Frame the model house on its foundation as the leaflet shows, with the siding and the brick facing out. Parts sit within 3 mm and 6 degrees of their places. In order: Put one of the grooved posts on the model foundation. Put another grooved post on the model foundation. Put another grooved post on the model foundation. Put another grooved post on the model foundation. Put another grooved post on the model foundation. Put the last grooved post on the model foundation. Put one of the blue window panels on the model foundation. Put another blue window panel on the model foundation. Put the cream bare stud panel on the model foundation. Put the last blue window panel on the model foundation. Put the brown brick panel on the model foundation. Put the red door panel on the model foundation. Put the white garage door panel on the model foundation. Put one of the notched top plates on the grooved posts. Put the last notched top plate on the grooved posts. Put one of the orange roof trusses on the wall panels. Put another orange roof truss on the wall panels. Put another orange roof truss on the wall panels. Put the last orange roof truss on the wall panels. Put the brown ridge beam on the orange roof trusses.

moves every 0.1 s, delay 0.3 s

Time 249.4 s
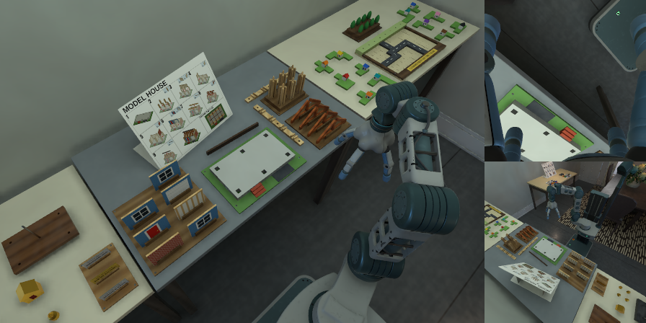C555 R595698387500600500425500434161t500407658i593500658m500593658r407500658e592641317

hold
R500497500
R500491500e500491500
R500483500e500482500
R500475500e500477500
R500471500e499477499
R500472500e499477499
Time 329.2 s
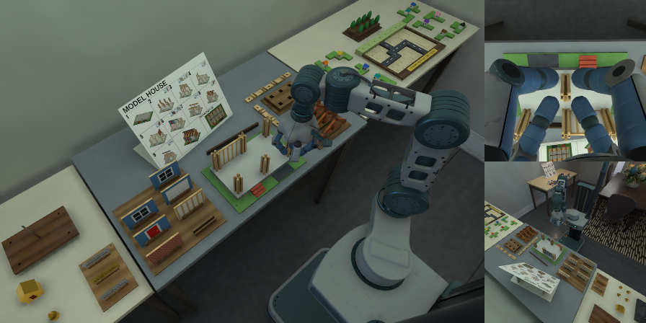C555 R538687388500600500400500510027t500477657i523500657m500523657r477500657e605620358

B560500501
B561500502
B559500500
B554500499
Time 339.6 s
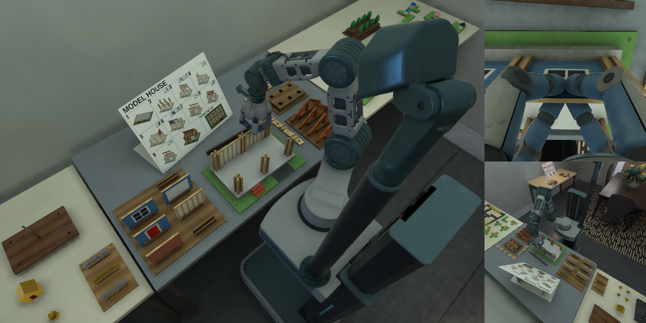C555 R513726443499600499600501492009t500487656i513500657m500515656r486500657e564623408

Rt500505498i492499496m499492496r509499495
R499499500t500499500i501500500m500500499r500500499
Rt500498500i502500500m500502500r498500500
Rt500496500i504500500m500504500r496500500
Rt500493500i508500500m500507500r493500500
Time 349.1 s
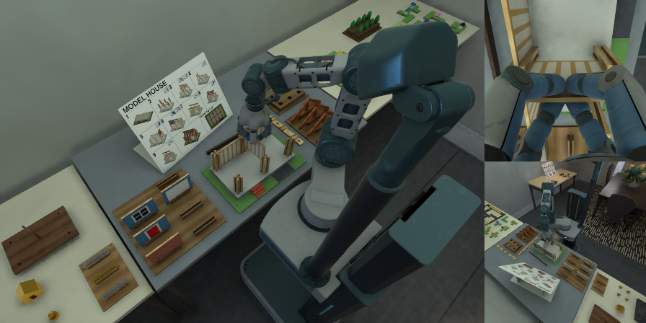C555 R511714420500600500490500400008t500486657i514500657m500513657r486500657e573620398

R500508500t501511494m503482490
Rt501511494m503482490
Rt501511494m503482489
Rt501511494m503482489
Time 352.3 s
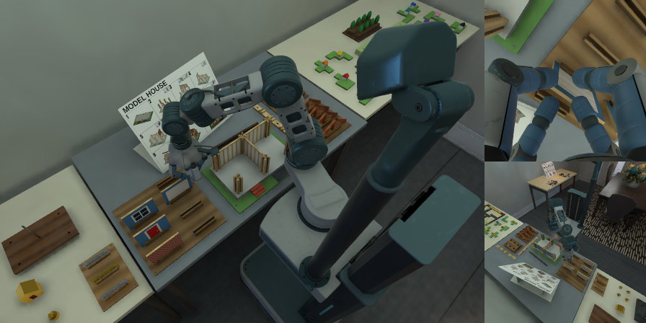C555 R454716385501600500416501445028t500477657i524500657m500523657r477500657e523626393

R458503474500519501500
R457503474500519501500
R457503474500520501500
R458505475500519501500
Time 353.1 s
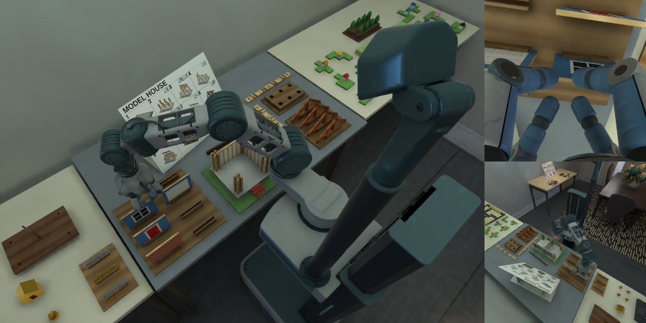C555 R421719365501600500400501495028t500477657i524500657m500523657r477500657e490640378

R499520500
R500511500
hold
R501500500
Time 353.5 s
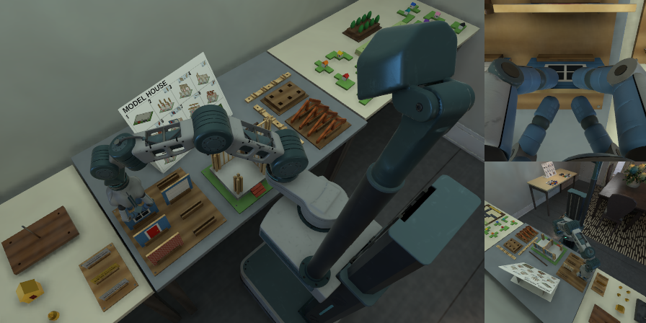C555 R412729360501600500400501509028t500477657i524500657m500523657r477500657e481646373

hold
hold
R500501500t500504500i496500500m500495500r504500500
R501502500
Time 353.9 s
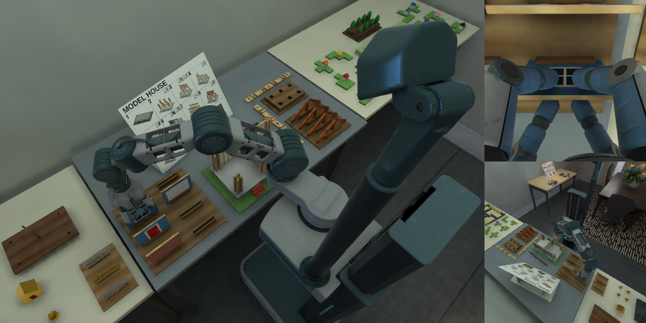C555 R413731360500600500400500509028t500477657i524500657m500523657r477500657e481647373

Rt500504500m500495500r504500500
Rt500504500i496500500m500495500r504500500
Rt500504500m500495500r504500500
Rt500504500i496500500m500495500r504500500
Rt500502500i496500500m500497500r504500500
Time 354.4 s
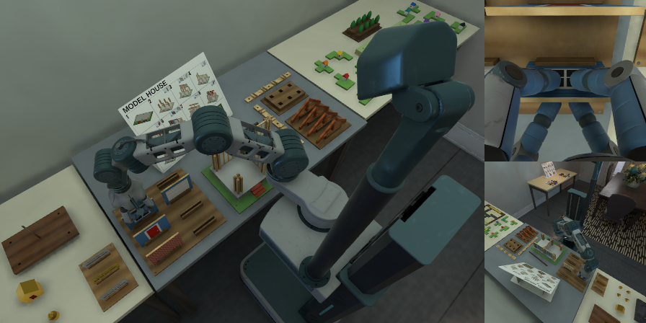C555 R413731359500600500400500508020t500480657i521500657m500519657r480500657e481647373

Rt500499500m500500499r505500500
Rt500503498i497500498m500494497r504500498
Rt500508497i491500495m500487494r510500495
Rt500512494i484500491m500482490r515500490
R500494500t500512494i483500491m500482490r516500490
R500482500i484500491
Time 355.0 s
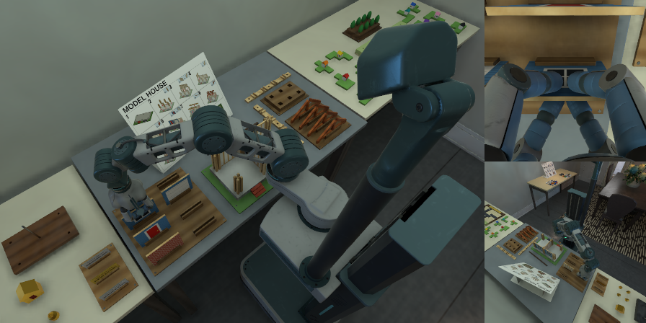C555 R413731360500600500400500508012t500483657i517500657m500515657r485500658e481647373

R500468500r515500492
R500458500t500510495
R502453501500501500500
R506452503500503500500
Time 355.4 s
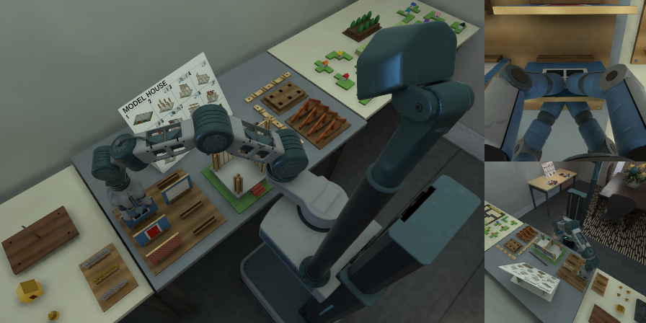C555 R413727360500600500400500509008t500485656i515500656m500513657r487500656e482646373

R517458509500510500500e518486508
R531469516500519500500
R542480523500526499500
R547486525500528499500
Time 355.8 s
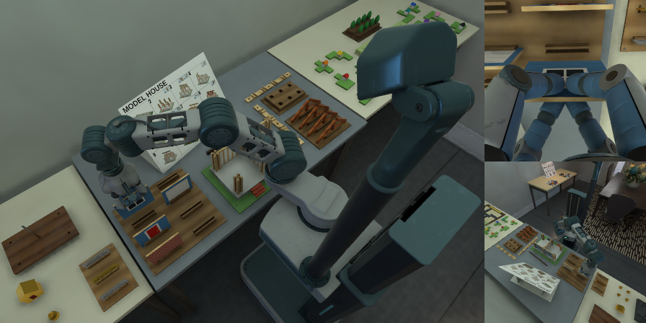C555 R415707360499600500401500512008t500485656i515500656m500513657r487500656e485640373

R548489524500529499500
R548490525500529500500
R548491526500530499500
R548493526499530499500
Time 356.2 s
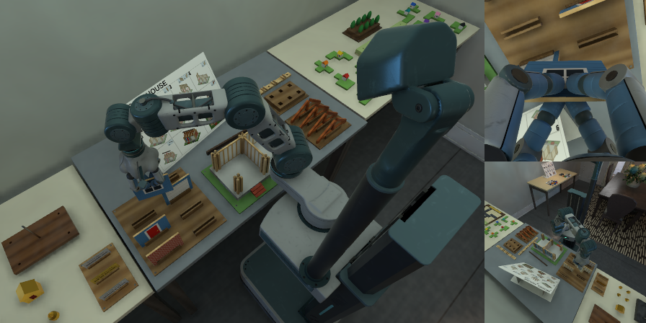C555 R429700368499600500409499542008t500485656i515500656m500513657r487500656e501631381

R548494525499529499500
R548494525500529499500
R548494525500529499500
R548494525500530499500
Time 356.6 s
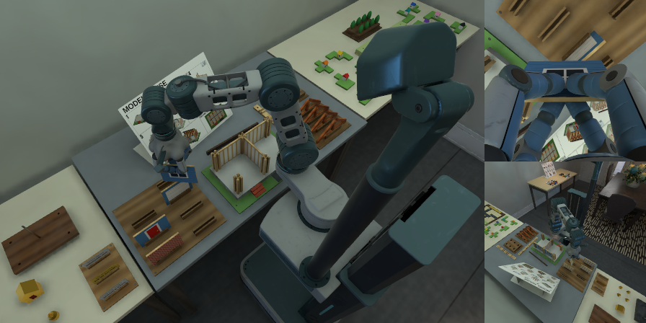C555 R452696380499600500439499579008t500485656i515500656m500513657r487500656e521624388

R548494525500529499500
R546495525500528499500
R538500520500524499500
R526508514500516499500
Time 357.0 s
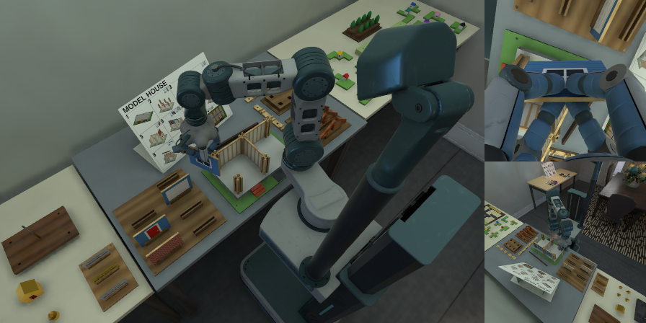C555 R472693391499600500478499597008t500485656i515500656m500513657r487500656e541620394

R513510507500508499500
R504506502
hold
R500499500500500500500
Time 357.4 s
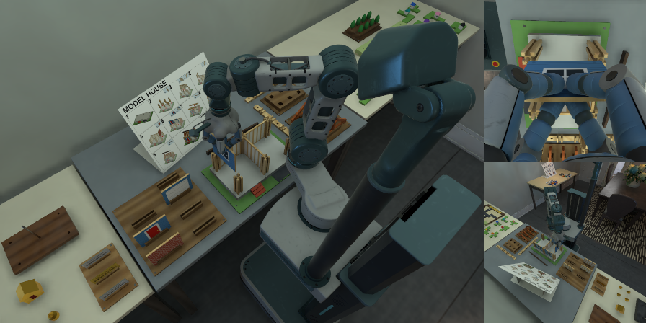C555 R486695398500600500507500600008t500485656i515500656m500513657r487500656e557620396

hold
R500501500
R500505501i485499491m501484491r515499491
R501509501500501501500
R501512501
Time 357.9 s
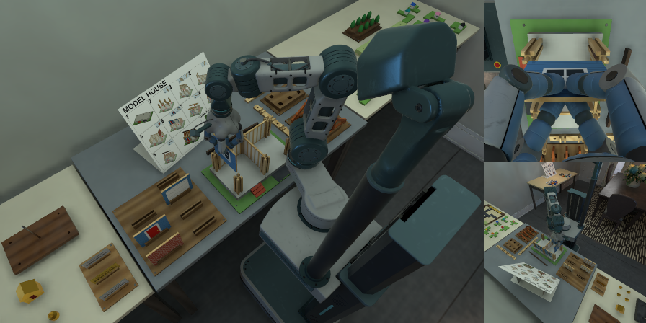C555 R486695399500600500508500600008t500485656i515500656m500513657r487500656e558621396

R501514500
R499520500
R499527500
R500533500
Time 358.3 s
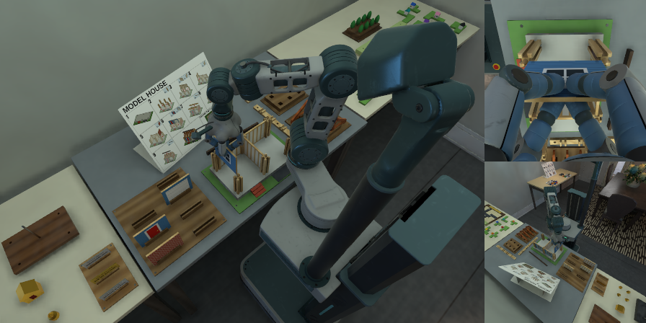C555 R486700399499600500509500600008t500485656i515500656m500513657r487500656e558621396

R501536500
R501538500
R500535500
R500527500
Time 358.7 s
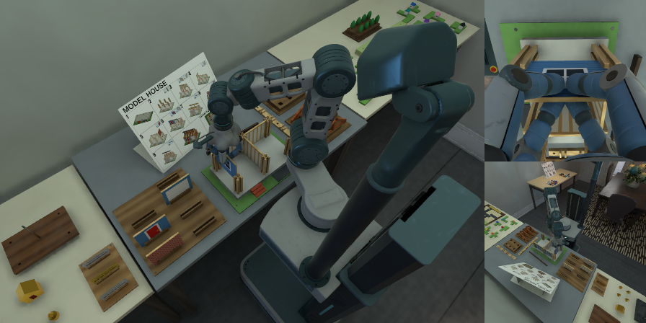C555 R486712399500600500509500600008t500486656i515500656m500513657r487500656e554620396

R501517500
R501508500
hold
hold
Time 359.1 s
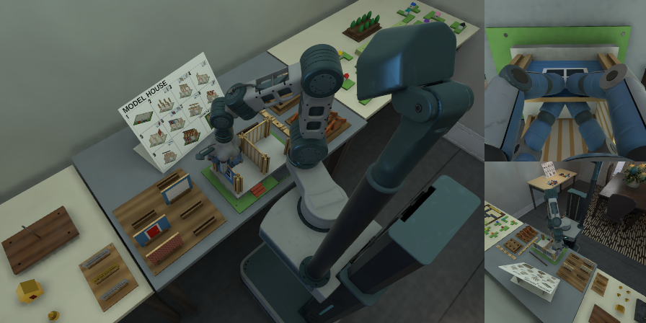C555 R486725399500600500509500600008t500486656i515500656m500513657r487500656e547620396

hold
Rt500505497i492499496m501492496r508499496
R500499500t500501500i501500500m500501500r501500500
Rt500498500i502500500m500502500r498500500
Rt500496500i504500500m500504500r496500500
Rt500493500i506500500m500508500r493500500
Rt500493500i508500501m500509500r492500500
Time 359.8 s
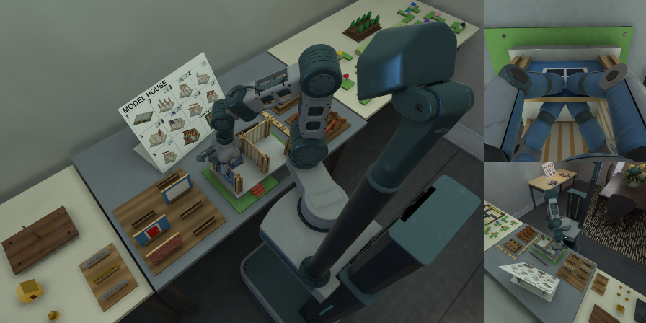C555 R486726399499600500509500600009t500485656i515500656m500513657r487500656e547620396

Ri505500501m500507500
Rt500499500i501500500m500503500r497500500
R500494500i499500500
R500482500
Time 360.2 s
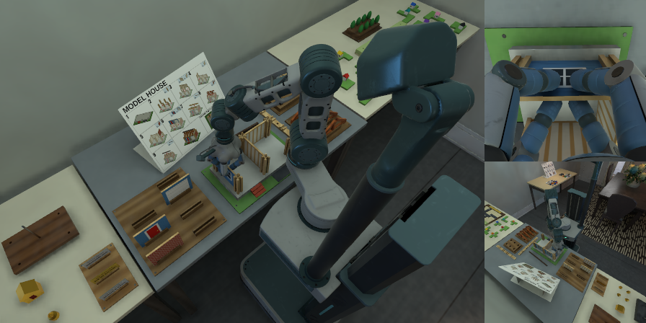C555 R486726399499600500509500600023t500478657i522500657m500520657r480500657e547620396

R495473494500496500500
R488471483500489500500
R479478471500481500500
R473490462500475499500
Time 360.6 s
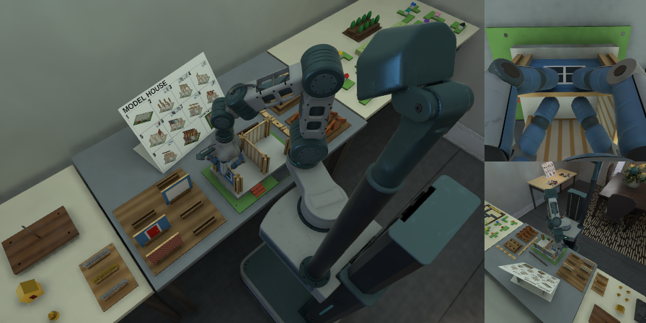C555 R486723399499600500509500600028t500477657i523500657m500524657r477500657e549620396

R470500457500472499500
R469503456500471500500
R470503456500472500500
R470503456500472500500
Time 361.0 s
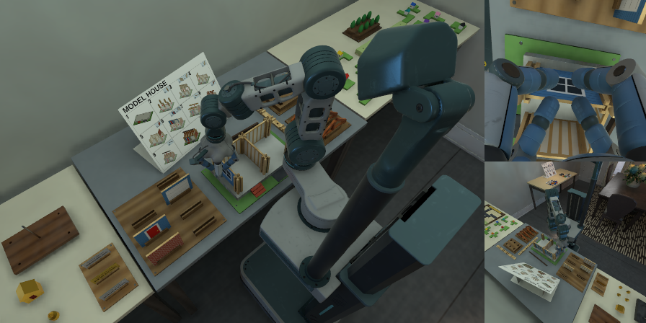C555 R479714388499600500485500599027t500477657i523500657m500524657r477500657e545620394

R470503455500471500500
R470503456500471500500e465509481
R470503456500471501500
R470503457499472501500
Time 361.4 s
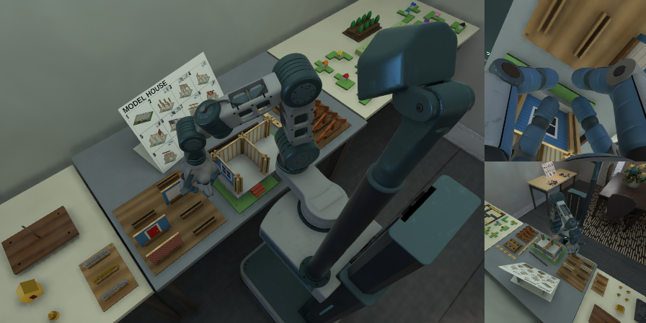C555 R466715370500600500446500584027t500477657i523500657m500524657r477500657e530621388

R469503456499472500500
R469503456500471500500
R471506458500472500500
R473512461500475501500
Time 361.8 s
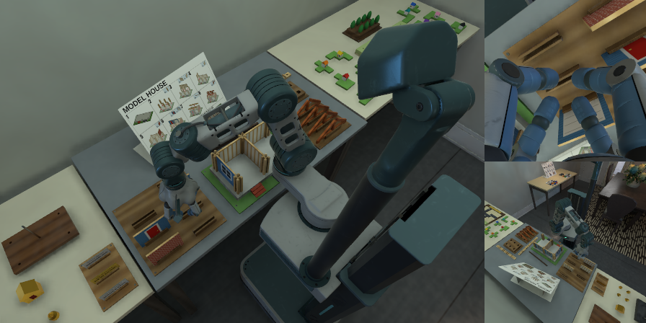C555 R454716351500600500416500555027t500477657i523500657m500524657r477500657e515625378

R480520471499481501500
R489526484499490501500
R497526495500496501500
R500522499
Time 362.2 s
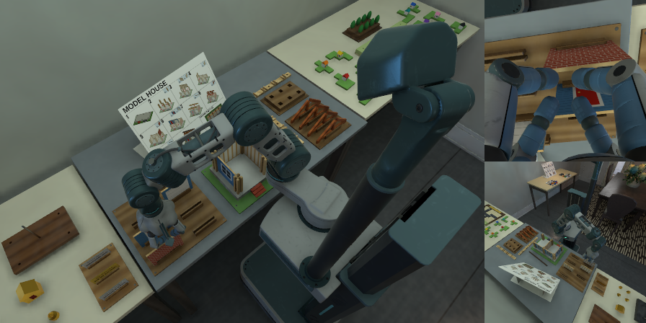C555 R441719333501600501402501518027t500477657i523500657m500524657r477500657e501631366

R500515500
R500507501
hold
hold
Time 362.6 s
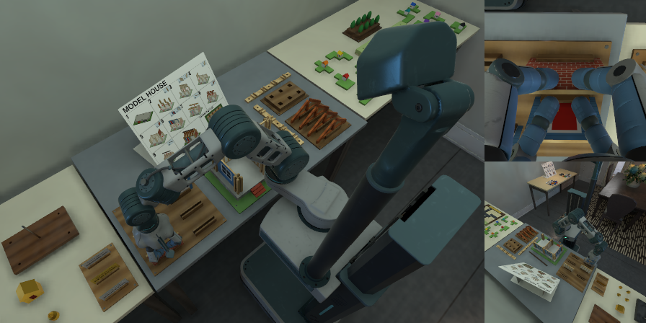C555 R438729329500600501400500508027t500477657i523500657m500524657r477500657e496635361

hold
Rt500503500i496500500m500496500r504500500
R501501500499501500500
Rt500504500m500496500
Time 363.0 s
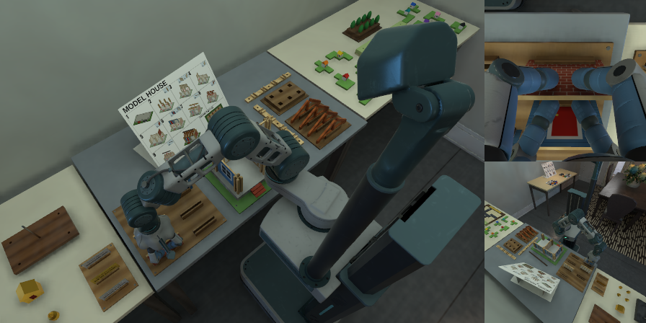C555 R438731329500600500400500508027t500477657i523500657m500524657r477500657e495635361

Rt500504500i496500500m500495500r504500500
Ri496500500r504500500
Rt500504500i496500500m500495500
Rt500504500i496500500m500495500r504500500
Ri501500500m500498500r499500500
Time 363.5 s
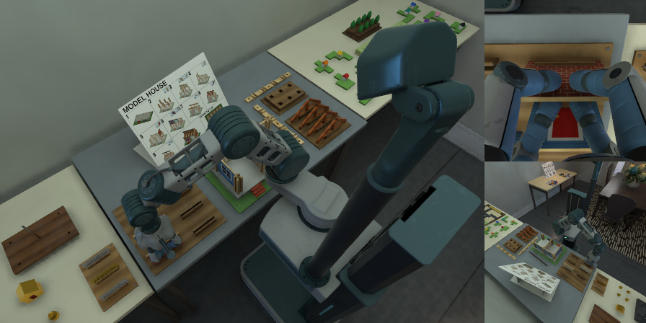C555 R439731329500600500400500509019t500481657i519500657m500519657r481500657e496635361

Rt500502498i494500497m500494497r506500497
Rt500506496i487500493m500487493r513500493
Rt500510494i482500490m500482489r518500490
R500493500r516500492
R501481501m500484491r514500492
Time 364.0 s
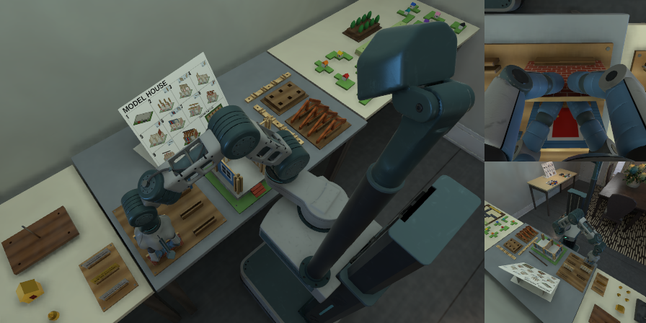C555 R439731329500600500400500509012t500485657i516500657m500516658r483500657e496635362

R505469506500497500500m500485491
R513463514500494500500
R522465525500490500500
R530474535500486499500
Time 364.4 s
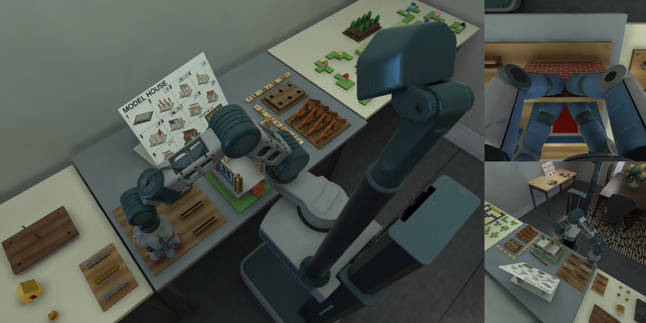C555 R439729329500600500400500509009t500486656i514500656m500514656r486500656e497634362

R535481540501484499500
R536483541501484499500
R537483541500483499500
R537484541500483499500
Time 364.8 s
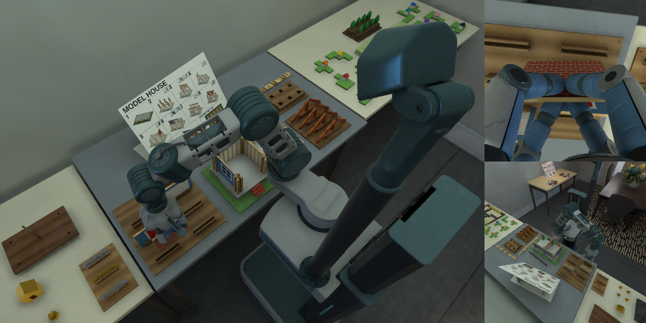C555 R447714338499600499400499495009t500486656i514500656m500514656r486500656e508627371

R536484541500483499500
R536484541501483499500
R536484541501483499500
R537484541500484499500
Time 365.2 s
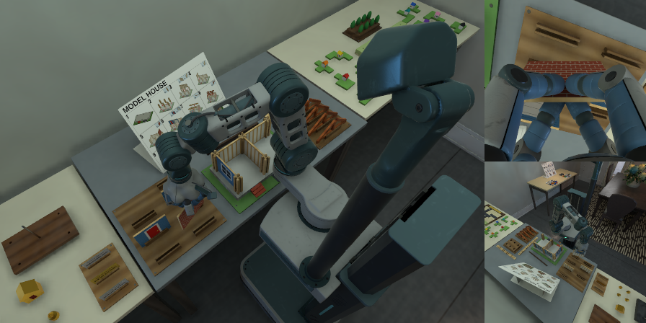C555 R462707356499600499404499471009t500486656i514500656m500514656r486500656e526622384

R536483541500484499500
R536483542501483499500
R536484541501483499500
R536484541500483500500
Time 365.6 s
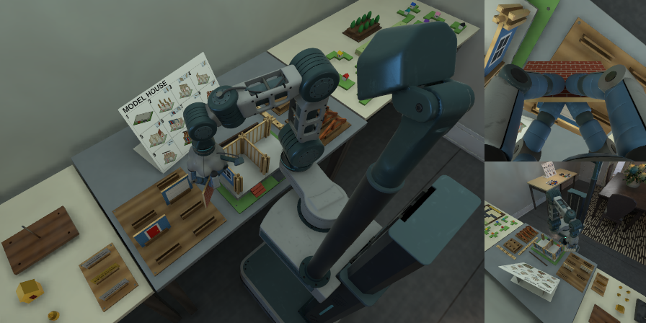C555 R477701373500600500414499449009t500486656i514500656m500514656r486500656e545620393

R536485542500483500500
R537486542501483499500
R537489542501483499500
R537492542501483499500
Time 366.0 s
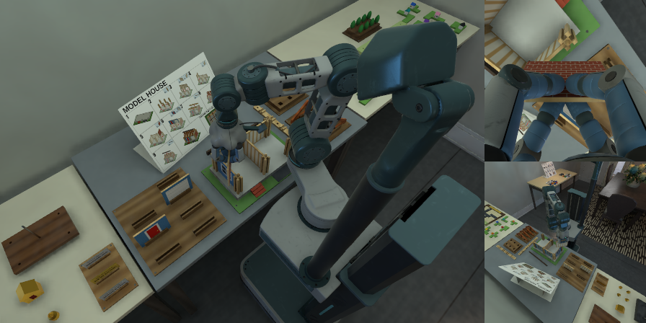C555 R492694390499600499429499430009t500486656i514500656m500514656r486500656e564621398

R537495543501483499500
R537498543501483499500
R537502543500483499500
R537504543500483500500
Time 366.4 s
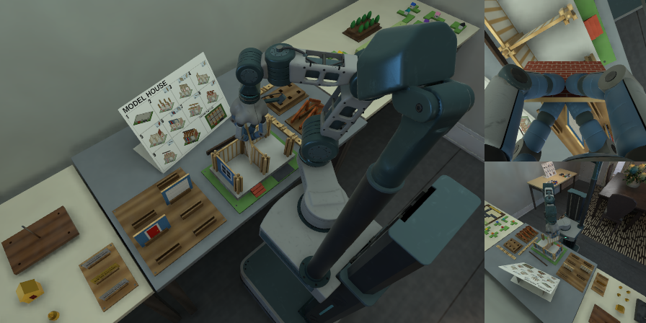C555 R507689408499600500448499414009t500486656i514500656m500514656r486500656e579622395

R537506543501483500500
R536507542501484500500
R530510535501487499500
R519514524501491500500
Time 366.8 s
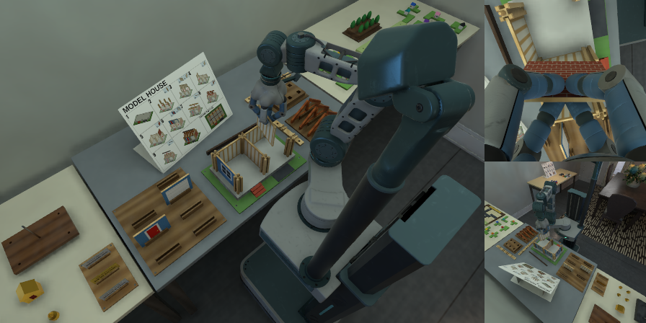C555 R523689425500600499471499404009t500486656i514500656m500514656r486500656e585622390

R510513512501495500500i484499491m501485491r513499493
R503507504
hold
R499500500
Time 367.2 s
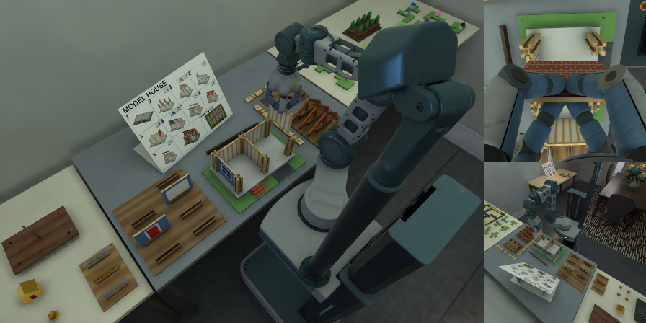C555 R535694439500600499490499401009t500486656i514500656m500514656r486500656e585621389

hold
R500501500501500499500
R499505500
R499509500501499498500i484499491m501485491r513499493
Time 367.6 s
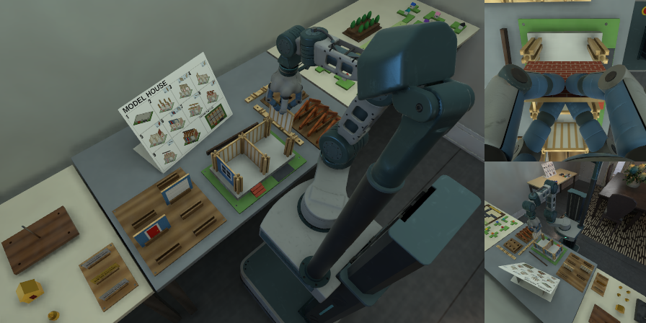C555 R536695441500600500491500400009t500486656i514500656m500514656r486500656e585621389

R500512501i484499491m501485491r513499493
R500514500i484499491m501485491r513499493
R500520500i484499491m501485491r513499493
R500526500i484499491m501485491r513499493
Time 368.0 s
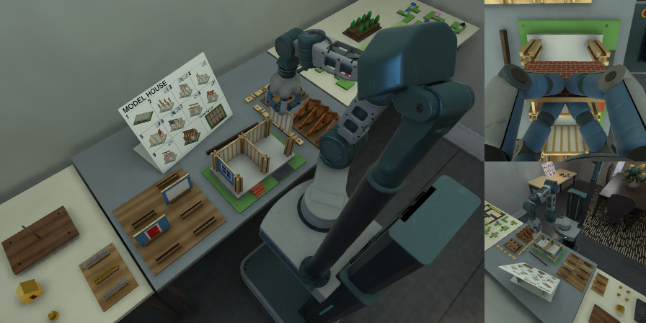C555 R536697441501600501492501400009t500486656i514500656m500514656r486500656e585621389

R500533500i484499491m501485491r513499493
R500537500i484499491m501485491r513499493
R500538500i484499491m501485491r513499493
R500536500i484498491m501485491r513498493
